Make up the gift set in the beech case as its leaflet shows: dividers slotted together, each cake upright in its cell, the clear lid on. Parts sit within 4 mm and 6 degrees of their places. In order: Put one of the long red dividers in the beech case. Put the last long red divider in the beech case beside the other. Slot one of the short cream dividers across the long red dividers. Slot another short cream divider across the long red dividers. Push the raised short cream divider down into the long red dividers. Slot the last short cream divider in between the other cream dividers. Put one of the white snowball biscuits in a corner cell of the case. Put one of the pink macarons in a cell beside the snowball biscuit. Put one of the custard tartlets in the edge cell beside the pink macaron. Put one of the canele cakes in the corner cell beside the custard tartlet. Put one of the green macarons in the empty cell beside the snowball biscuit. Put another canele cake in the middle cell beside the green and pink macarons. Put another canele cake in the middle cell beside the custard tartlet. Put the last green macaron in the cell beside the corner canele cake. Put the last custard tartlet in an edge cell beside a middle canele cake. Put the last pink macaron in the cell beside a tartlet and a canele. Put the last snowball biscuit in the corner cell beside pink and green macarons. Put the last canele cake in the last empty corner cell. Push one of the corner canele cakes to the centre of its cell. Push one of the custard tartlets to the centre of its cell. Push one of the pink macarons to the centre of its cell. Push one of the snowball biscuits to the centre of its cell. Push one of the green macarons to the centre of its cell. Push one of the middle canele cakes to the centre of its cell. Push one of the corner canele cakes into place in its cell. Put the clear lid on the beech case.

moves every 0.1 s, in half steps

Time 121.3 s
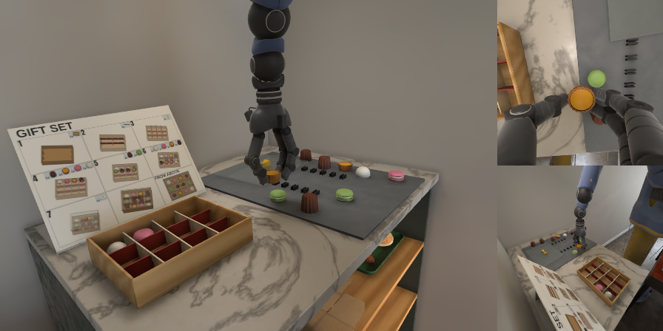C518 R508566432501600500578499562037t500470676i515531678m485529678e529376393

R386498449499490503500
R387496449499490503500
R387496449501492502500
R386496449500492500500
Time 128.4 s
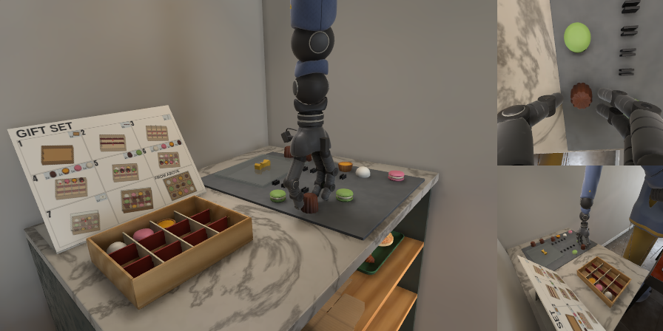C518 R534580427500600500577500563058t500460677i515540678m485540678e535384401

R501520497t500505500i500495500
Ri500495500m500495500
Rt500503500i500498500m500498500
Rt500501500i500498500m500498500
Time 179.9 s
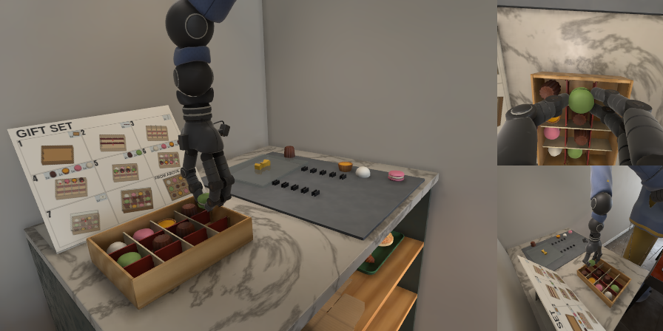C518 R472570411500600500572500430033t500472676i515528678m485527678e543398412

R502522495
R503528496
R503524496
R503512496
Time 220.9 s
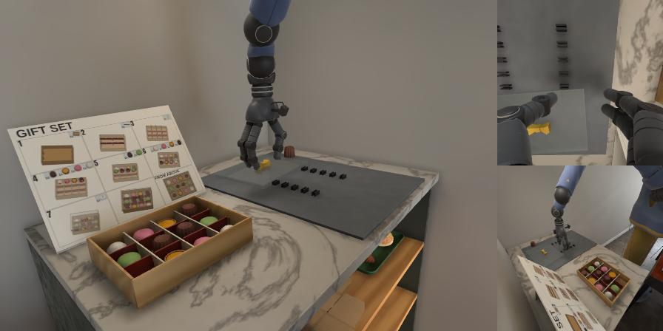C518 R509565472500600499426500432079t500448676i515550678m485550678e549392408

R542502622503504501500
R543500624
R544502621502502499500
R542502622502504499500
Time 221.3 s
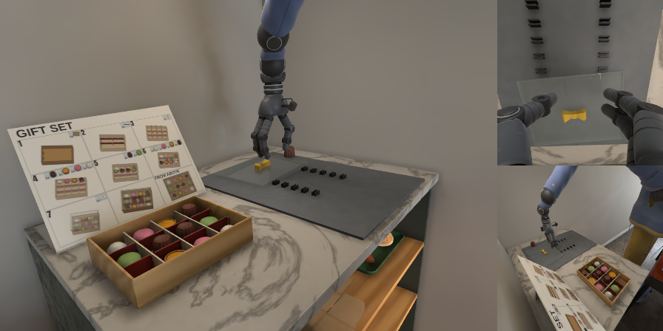C518 R519566498500600499425499434079t500448676i515550678m485550678e548403415

R542502622
R542502622504504500500
R542502622
R542502620
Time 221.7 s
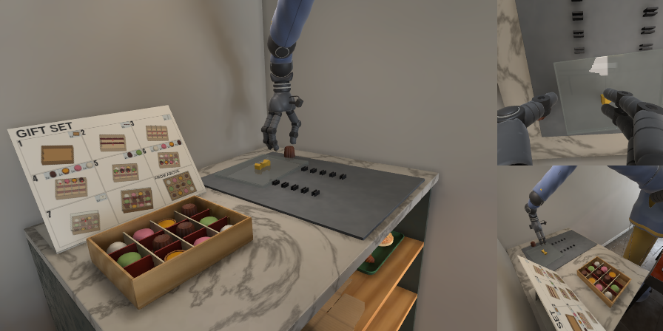C518 R528567525500600499423499436079t500448676i515550678m485550678e547419423

R542502616503502501500
R536502605503504501500
R527500578
R516498550
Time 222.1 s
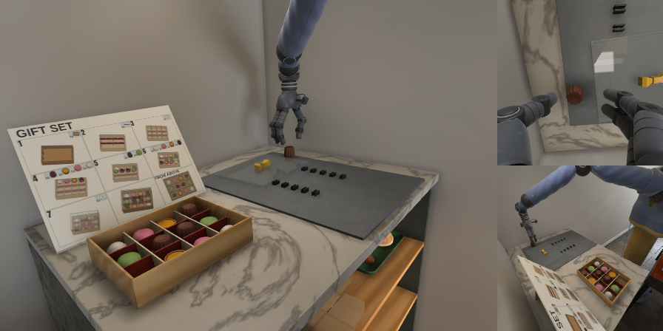C518 R536569547499600498422498437079t500448676i515550678m485550678e546441430

R509496522504500498500
hold
hold
hold
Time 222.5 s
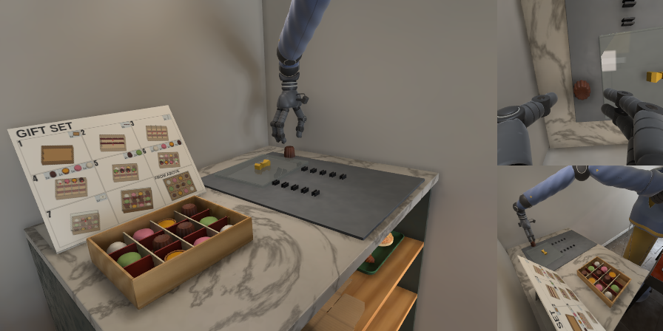C518 R537568551500600499422499437079t500448676i515550678m485550678e546445431

R500506496502500499500t500504500i500497500m500497500
R499516494t500512500i500488500m500488500
R498524492t500512500
R499526494502500499500t500512500i500488500m500488500
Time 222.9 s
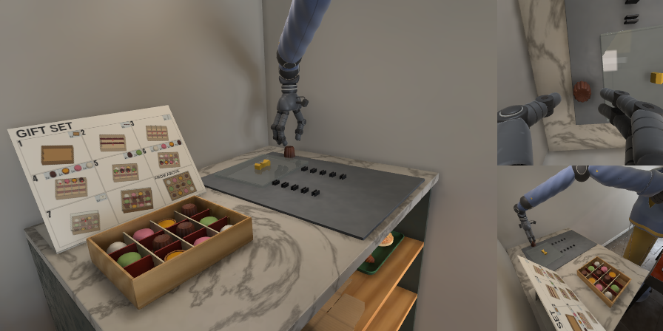C518 R537572550500600500422500437062t500457677i515542678m485542678e545447432

R499530494t500503500i500498500m500498500
R499532494t500509498i500493498m500493499
R499528494t500501500i500498500m500499500
R501522493t500508499i500493499m500494499
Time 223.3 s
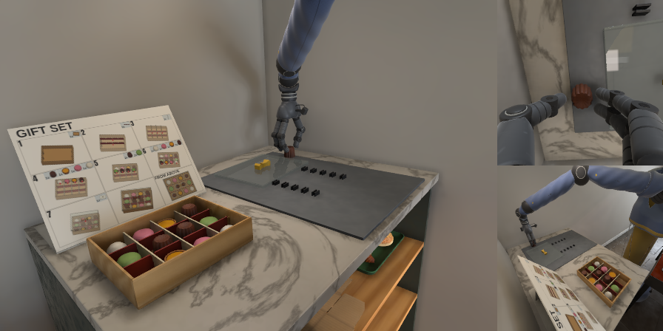C518 R536579551500600500423500437047t500465676i515535677m485535677e545452432

R501512493t500499501i500499501m500499501
Rt500504500i500497500m500496500
Rt500497501i500501501m500501501
Ri500501500
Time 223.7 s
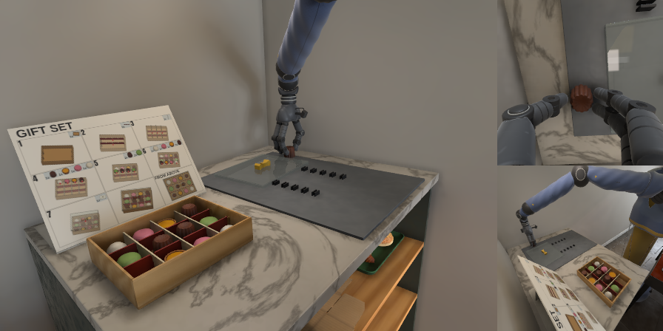C518 R536581550500600501423501437044t500466676i515533678m485533678e545453433

Rt500503500i500496500m500497500
Rt500512500i500488500m500488500
hold
Rt500503500i500498500m500497500
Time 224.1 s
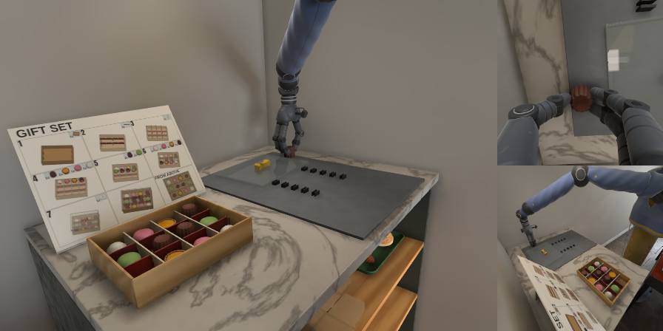C518 R536581550500600501423501437031t500473677i515527679m485526679e545453433

Rt500504498i500497498m500498499
Rt500511495i500492496m500493497
Rt500518493i500486495m500487495
hold
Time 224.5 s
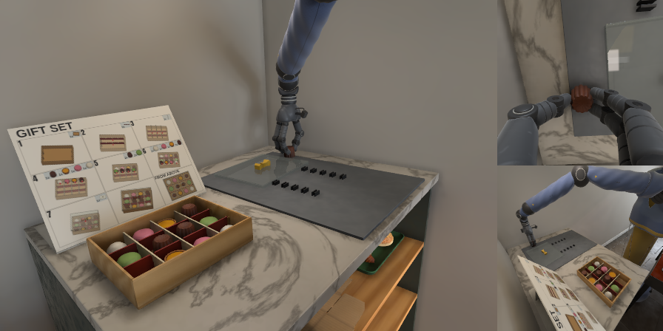C518 R536581550500600501423501437029t500474676i515526677m485526678e545453433

R503490492t500518494i500485496m500486496
R503474492
R504458494
R504450494
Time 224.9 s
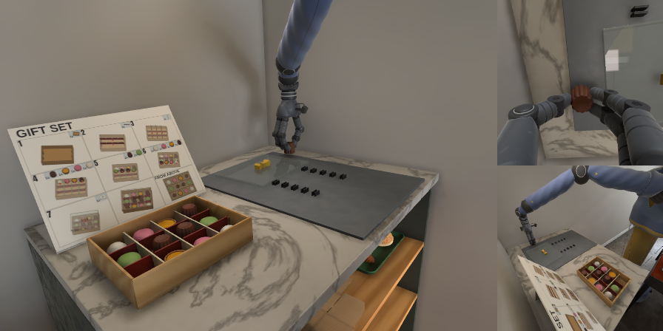C518 R536576550501600501423501437028t500475676i515526678m485526678e545450432

R502452495
R502468495
hold
R500498496
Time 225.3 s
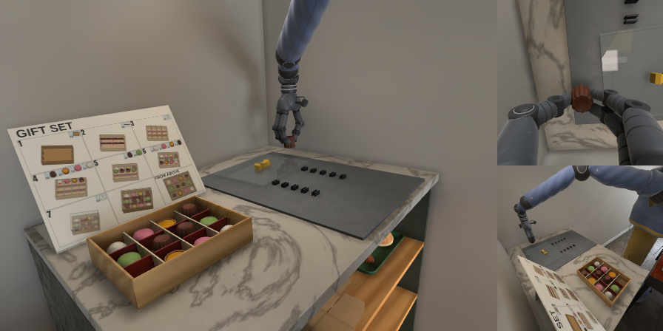C518 R536571550500600501422501437028t500475676i515526678m485526678e545445431

hold
hold
hold
R503494492
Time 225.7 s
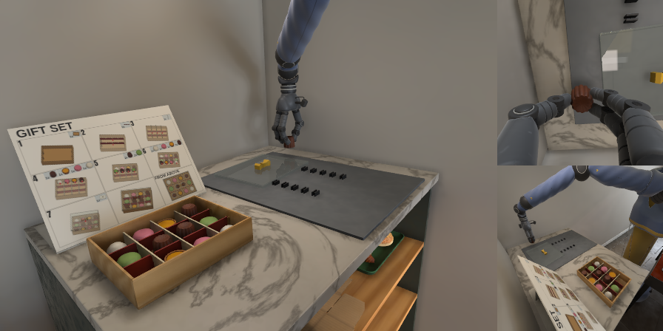C518 R536571550500600501423501437028t500475676i515526678m485526678e545446431

R502494490
hold
hold
hold
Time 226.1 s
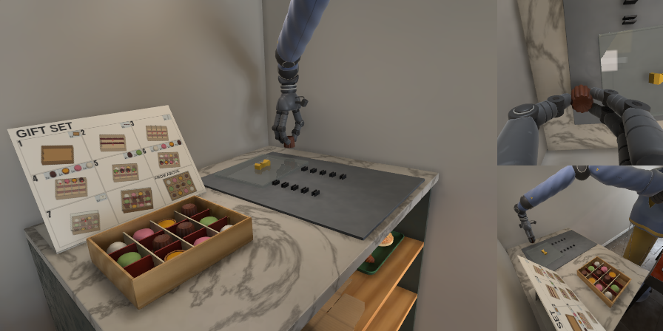C518 R536571550500600501423501437028t500475676i515526678m485526678e545445431

R500482491
R494466479
R482458451
R468462418
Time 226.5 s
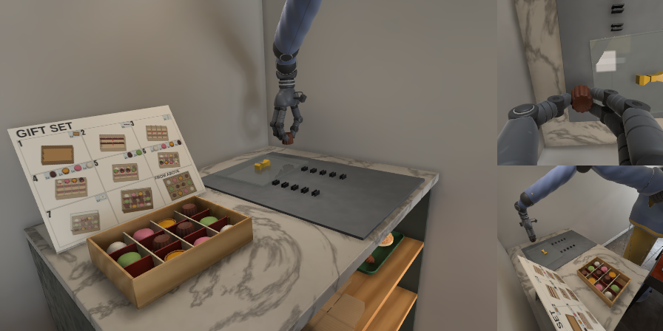C518 R533565543501600501423501437028t500475676i515526678m485526678e545435429

R456472397
R449484387498498501500
R446494382
R447498384
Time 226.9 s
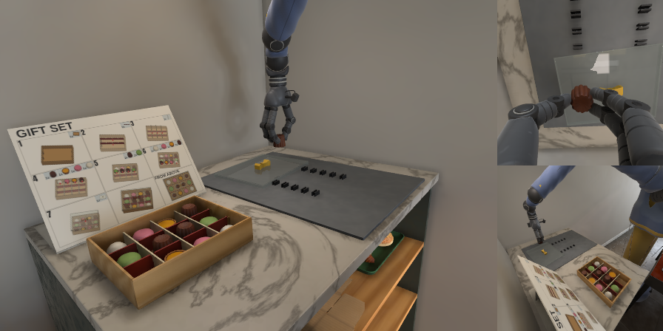C518 R522562519501600502423502436028t500475676i515526678m485526678e547413421

R447498384498498501500
R447498384
R448496381496498502500e492464479
R448498381496498500500e490470480
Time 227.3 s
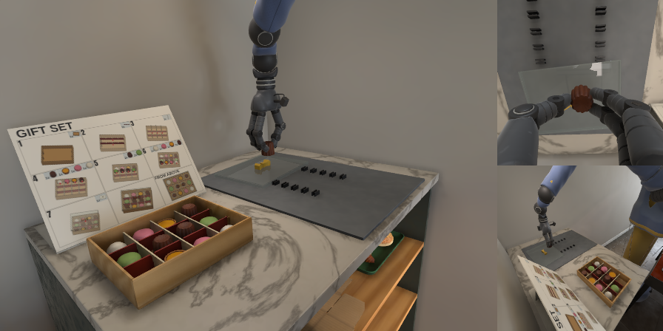C518 R511562495500600502424501435028t500475676i515526678m485526678e548400414

R446498382497496499500e492474484
R446498382e496478487
R447498384498498501500e494482487
R449498383496498502500e492486488
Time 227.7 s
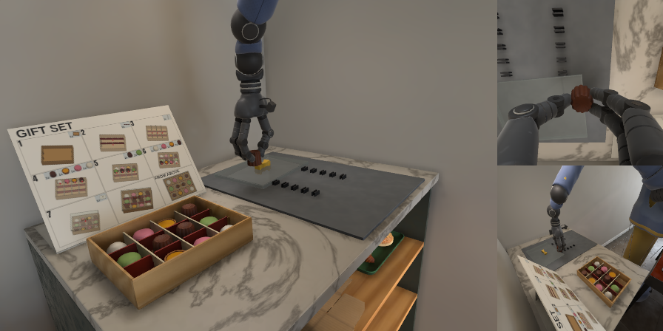C518 R499563470500600502425501434028t500475676i515526678m485526678e547392408

R449496384496498502500
R449496383498496501500
R449498383
R447498384498498501500
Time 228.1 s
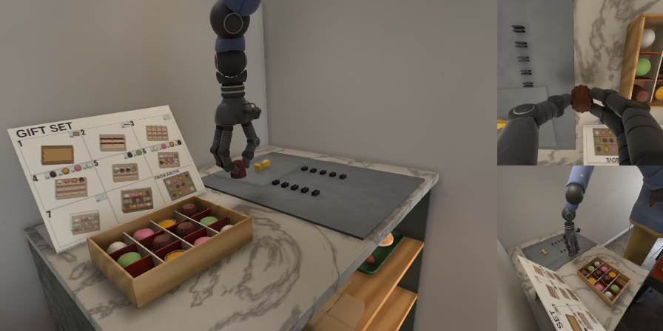C518 R488562445500600501427501432028t500475676i515526678m485526678e546387405

R448498385498498501500
R449498383
R450496382497496499500e470506503
R449496383e466508503
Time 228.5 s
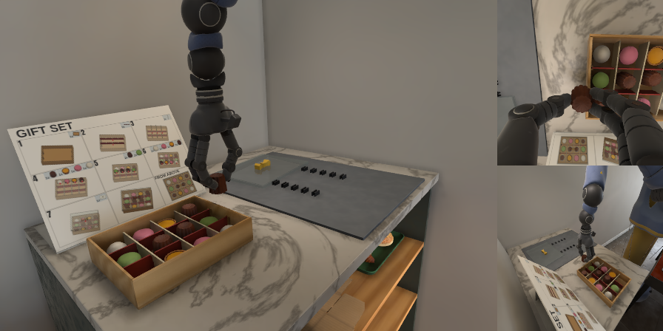C518 R476562421501600501428501430028t500475676i515526678m485526678e543387404

R449498383498498501500e465514506
R449498383498498501500e463520511
R449498383e458524514
R449498383498498501500e453528514
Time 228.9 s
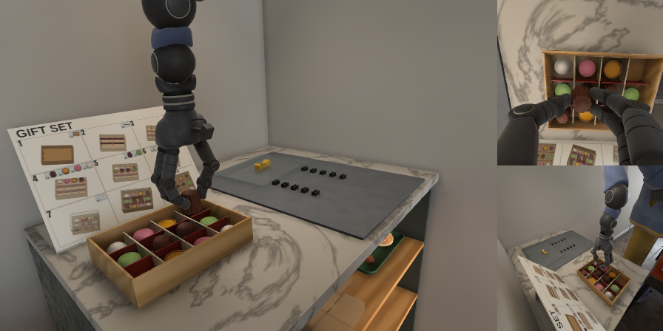C518 R465562396500600501429501430028t500475676i515526678m485526678e534389405

R451498384498498501500e448532512
R451498384498498501500e442536513
R454504389498498501500e436542514
R456512397e432550516
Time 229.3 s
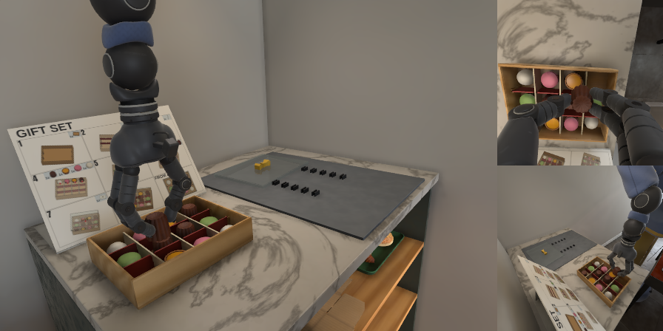C518 R454563372500600501430501429028t500475676i515526678m485526678e522395407

R469516424e444546514
R481514453
R494506479
hold
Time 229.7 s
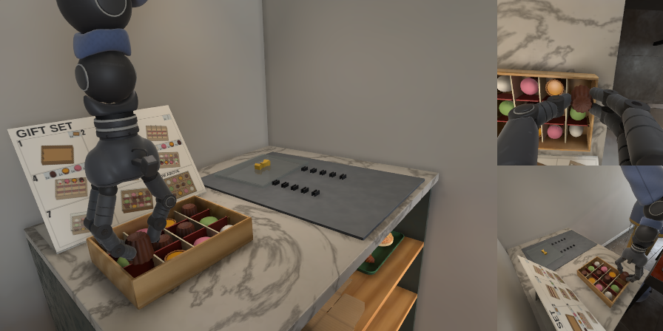C518 R450566364500600500430500429028t500475676i515526678m485526678e513402408

hold
hold
hold
Rt500517494m500485495
R503498501
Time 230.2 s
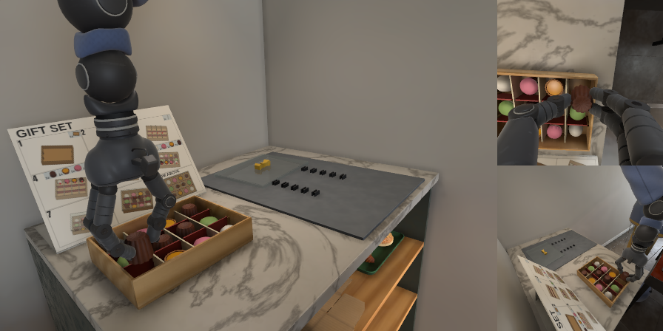C518 R450566364500600500430500429028t500475676i515525678m485526678e513402408

R501498502
hold
hold
hold
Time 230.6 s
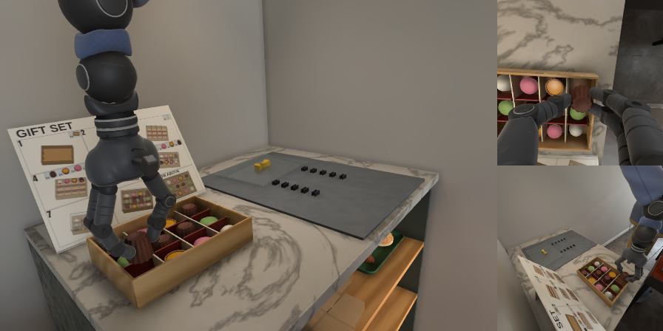C518 R450566364500600500430500429028t500475676i515525678m485526678e513402408

R504508500500498500500
R504520500
R503526501
R502524499
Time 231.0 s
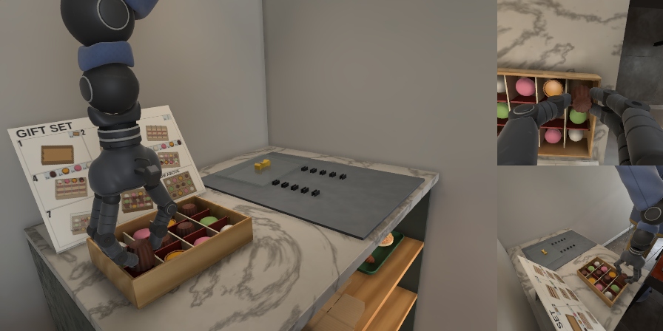C518 R450571365500600500431500428028t500475676i515525678m485526678e511405410

R502514499
hold
hold
hold
